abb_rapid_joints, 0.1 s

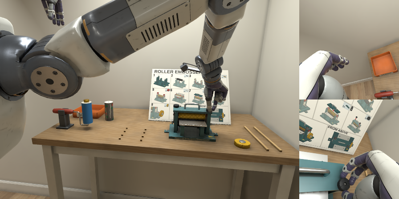R joints 25 122 -57 99 86 -31 50, 350 -710 128, 0 -1 -100, 68 -74 1, 16, tips 10 28 123, 29 60 125, 6 56 123, -10 42 56, -22 42 51. L joints 125 -3 -70 65 -101 107 -114, 511 -98 476, 0 0 -100, -100 0 0, 96, tips 15 12 123, 21 -106 124, 4 -106 125, -13 -107 122, -28 -104 102. Torso joints 614. Base. Camera -299 -344 335, 96 -16 -24, -16 -99 1
T_ROB_R: MoveAbsJ [24.7,122.1,-57.2,98.7,85.5,-30.7,50.3], vmax, fine, tool0;
T_ROB_R: g_MoveTo 15.6;
T_ROB_R: Set_thumb [10.1,27.8,122.8];
T_ROB_R: Set_index [29.2,60.4,124.8];
T_ROB_R: Set_middle [6.0,56.3,122.7];
T_ROB_R: Set_ring [-10.3,41.6,56.5];
T_ROB_R: Set_little [-21.9,41.7,50.9];
T_ROB_L: MoveAbsJ [124.5,-2.8,-70.2,64.8,-101.1,106.9,-114.5], vmax, fine, tool0;
T_ROB_L: g_MoveTo 96.0;
T_ROB_L: Set_thumb [15.0,12.0,123.1];
T_ROB_L: Set_index [21.1,-105.6,124.2];
T_ROB_L: Set_middle [4.0,-106.2,125.3];
T_ROB_L: Set_ring [-12.6,-106.9,121.5];
T_ROB_L: Set_little [-28.2,-104.4,102.2];
Set_torso [614.4];
Set_base [0.0,0.0,0.0];

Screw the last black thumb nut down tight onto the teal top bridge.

T_ROB_R: MoveAbsJ [24.6,121.8,-56.9,98.7,85.7,-30.9,50.1], vmax, fine, tool0;
T_ROB_R: g_MoveTo 39.7;
T_ROB_R: Set_thumb [14.2,19.0,123.9];
T_ROB_R: Set_index [26.7,75.5,124.9];
T_ROB_R: Set_middle [6.0,73.9,124.8];
T_ROB_R: Set_ring [-10.3,40.6,60.6];
T_ROB_R: Set_little [-21.9,40.1,54.5];
T_ROB_L: MoveAbsJ [124.6,-2.9,-70.2,64.7,-101.1,106.9,-114.5], vmax, fine, tool0;
